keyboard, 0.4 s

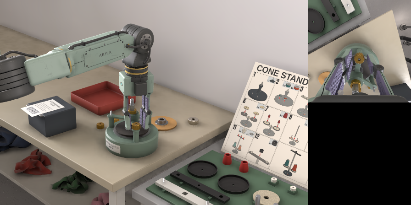R -37 656 1302, 0 100 0, -94 0 -34, 35. Base. Camera 1571, 1 42 91, 100 -2 0

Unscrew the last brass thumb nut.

> r1 q41 x20
